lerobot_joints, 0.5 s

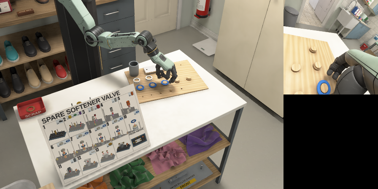R joints -72 29 81 1 -72 -2, 270 658 54, 0 0 -100, 28 96 0, 53, tips 19 20 149, 31 92 150, 8 92 150, -13 48 79. Torso joints 631. Base. Camera 1536 791 1042, -73 -16 -66, -20 98 -1
{"j1.pos": -72.0, "j2.pos": 28.6, "j3.pos": 80.7, "j4.pos": 1.0, "j5.pos": -72.3, "j6.pos": -2.0, "grip.pos": 46, "thumb_x.pos": 18.9, "thumb_y.pos": 20.2, "thumb_z.pos": 149.2, "index_x.pos": 30.9, "index_y.pos": 91.7, "index_z.pos": 149.9, "middle_x.pos": 8.3, "middle_y.pos": 92.2, "middle_z.pos": 150.0, "ring_x.pos": -13.4, "ring_y.pos": 48.2, "ring_z.pos": 79.4, "t1.pos": 630.8, "forward.pos": 0.0, "left.pos": 0.0, "turn_left.pos": 0.0}

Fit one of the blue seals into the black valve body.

{"j1.pos": -72.0, "j2.pos": 27.9, "j3.pos": 77.3, "j4.pos": 1.0, "j5.pos": -68.2, "j6.pos": -2.1, "grip.pos": 32, "thumb_x.pos": 19.0, "thumb_y.pos": 30.6, "thumb_z.pos": 149.2, "index_x.pos": 30.9, "index_y.pos": 82.5, "index_z.pos": 149.9, "middle_x.pos": 8.3, "middle_y.pos": 83.0, "middle_z.pos": 150.0, "ring_x.pos": -13.4, "ring_y.pos": 48.1, "ring_z.pos": 79.4, "t1.pos": 630.8, "forward.pos": 0.0, "left.pos": 0.0, "turn_left.pos": 0.0}
